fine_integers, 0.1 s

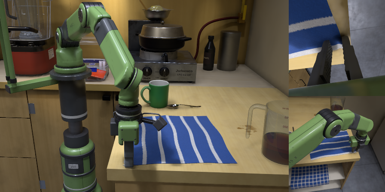R 538 -135 820, 0 0 -100, 77 -64 0, 21. Camera 1002 -519 1234, -68 64 -35, 68 73 1
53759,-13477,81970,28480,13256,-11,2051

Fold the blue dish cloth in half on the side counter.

53466,-13201,81578,28473,13235,-3,1761
